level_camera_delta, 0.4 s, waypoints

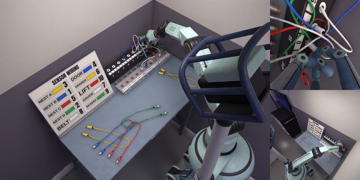R 64 1113 1241, -54 76 36, -48 -63 61, 18, tips 0 28 101, 4 9 143, -10 8 145. Base. Camera 1240, 0 80 60, 100 0 0

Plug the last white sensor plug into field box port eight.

R501514498499500500492t500500500i488492492m512495493 B500500500
